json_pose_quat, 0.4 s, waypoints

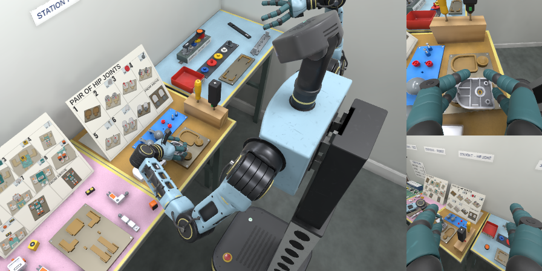R 327 -328 520, 84 45 -29, 49 -87 7, 112, tips 19 -66 131, 19 66 131, -19 66 131, -19 -66 131. L 448 49 81, -8 -82 -57, -100 9 0, 19, tips 19 22 128, 19 -14 127, -19 -37 131, -19 38 131. Base. Camera -69 662 1155, 34 -52 -79, -84 -55 0
{"right": {"position": [0.327, -0.328, 0.520], "rotation": [0.123, -0.772, -0.226, -0.582], "gripper": 0.112, "thumb": [0.019, -0.066, 0.131], "index": [0.019, 0.066, 0.131], "middle": [-0.019, 0.066, 0.131], "ring": [-0.019, -0.066, 0.131]}, "left": {"position": [0.448, 0.049, 0.081], "rotation": [0.343, 0.598, -0.655, 0.310], "gripper": 0.019, "thumb": [0.019, 0.022, 0.128], "index": [0.019, -0.014, 0.127], "middle": [-0.019, -0.037, 0.131], "ring": [-0.019, 0.038, 0.131]}, "base": [0.000, 0.000, 0.000]}

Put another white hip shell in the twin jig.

{"right": {"position": [0.328, -0.329, 0.520], "rotation": [0.124, -0.771, -0.226, -0.582]}, "left": {"position": [0.469, -0.049, 0.069], "rotation": [0.326, 0.620, -0.635, 0.325], "thumb": [0.019, 0.021, 0.128], "middle": [-0.019, -0.012, 0.126], "ring": [-0.019, 0.014, 0.126]}}
